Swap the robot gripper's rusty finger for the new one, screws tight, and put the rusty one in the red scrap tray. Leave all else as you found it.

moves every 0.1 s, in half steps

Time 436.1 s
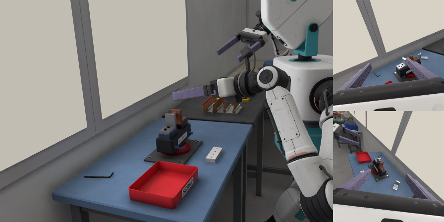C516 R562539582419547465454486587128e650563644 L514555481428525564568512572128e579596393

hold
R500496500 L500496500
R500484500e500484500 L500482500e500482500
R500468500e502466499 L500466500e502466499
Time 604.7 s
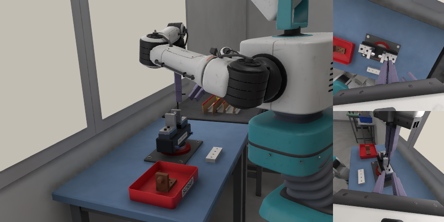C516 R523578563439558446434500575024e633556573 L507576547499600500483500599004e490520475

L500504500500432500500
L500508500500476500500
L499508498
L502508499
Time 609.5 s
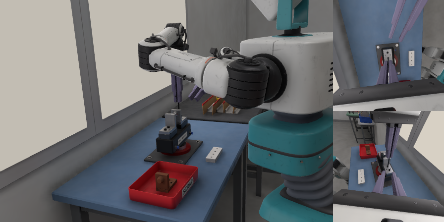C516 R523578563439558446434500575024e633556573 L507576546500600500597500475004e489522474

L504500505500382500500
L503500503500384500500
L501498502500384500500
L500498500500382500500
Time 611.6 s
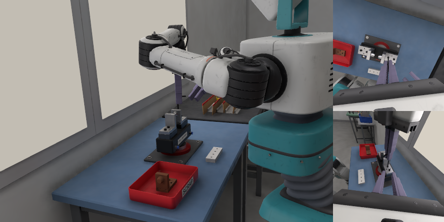C516 R523578563439558446434500575024e633556573 L507578546499600501511500599004e489521474

L498502494500616500500
L496502495498616501500
L497502497498616501500
L495502497500618500500
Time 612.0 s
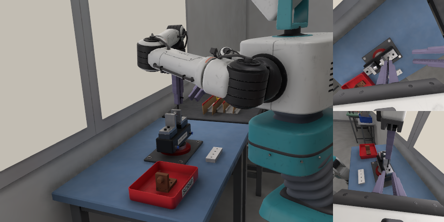C516 R523578563439558446434500575024e633556573 L507578545500600500583500555004e488522473

L495502497500618500500
L496502499500616500500
L496502499498616501500
L494502502498618501500
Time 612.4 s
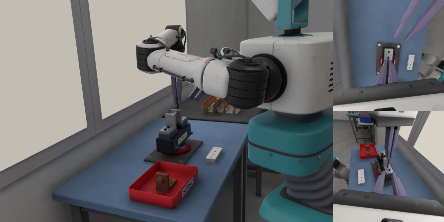C516 R523578563439558446434500575024e633556573 L506578545500600501596500471004e488523473

L494502502500618500500
L496502501500616500500
L497502503500616500500
L497502505498616501500
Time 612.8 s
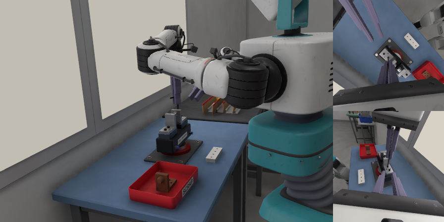C516 R523578563439558446434500575024e633556573 L505578546501600500538500408004e488524474

L499502504498618501500
L499502504500618500500
L501502504500616500500
L501502504500616500500
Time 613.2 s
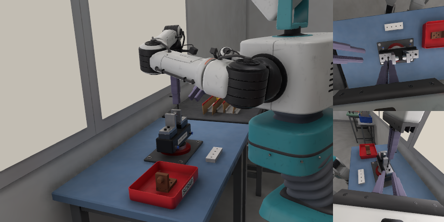C516 R523578563439558446434500575024e633556573 L505578547501600499453500412004e490525475

L503502503500618500500
L503500503500610500500
L503494501501568502500
L501488497500516500500
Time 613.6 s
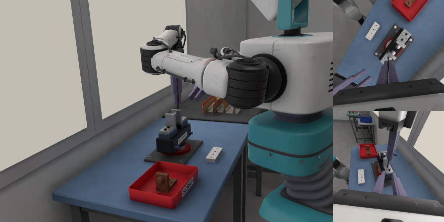C516 R523579563439558446434500575024e633556573 L506578548500600499406500466004e490525476

L499486490500456500500
L498494486500408500500
L499498490500388500500
L499500496500386500500
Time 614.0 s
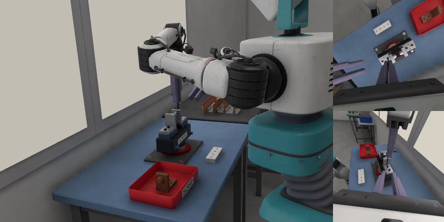C516 R523578563439558446434500575024e633556573 L505577545500600499438499421004e489524474

L500500500500386500500
L500500500500386500500
L500500500500384500500
L500500500500384500500
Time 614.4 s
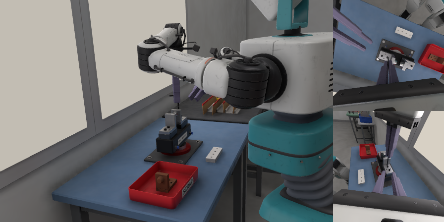C516 R523578563439558446434500575024e633556573 L505577545500600499520499402004e488523474

L500500500500386500500
L500500500502394499500
L500504500502434499500
L500508500500476500500
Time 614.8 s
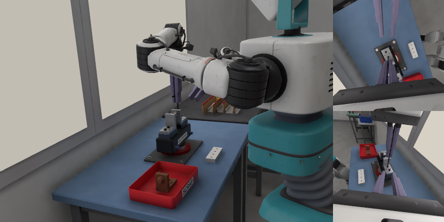C516 R523578563439558446434500575024e633556573 L505577545500600501579500439004e488523473

L500510500
L501508502
L500506500
hold
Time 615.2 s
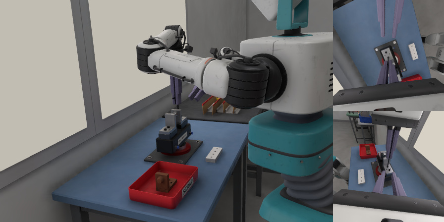C516 R523578563439558446434500575024e633556573 L506578546500600500580500440004e488523473

hold
L500502500500508500500
L498502501500520500500
L498502501500538500500
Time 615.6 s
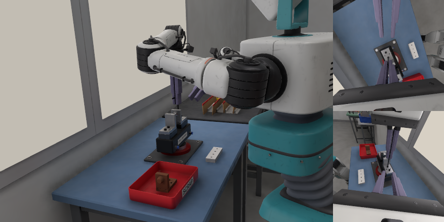C516 R523578563439558446434500575024e633556573 L505578546500600500576500435004e488524473

L498502501500556500500
L499502503500566500500
L499502503498566501500
L499502503498566501500
